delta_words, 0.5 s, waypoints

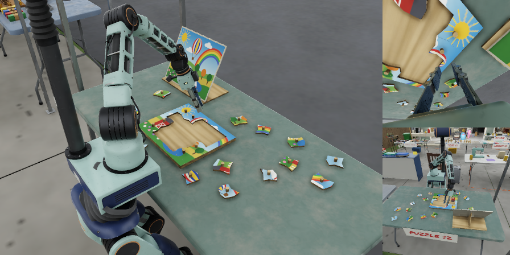R 3 929 1427, 34 94 -2, 5 0 100, 34. Base. Camera 1019, -2 59 80, 100 3 0

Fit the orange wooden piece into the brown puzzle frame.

R right 179 up 2 near 57 tipaway 1 cw 1 tipleft 13 B500500500
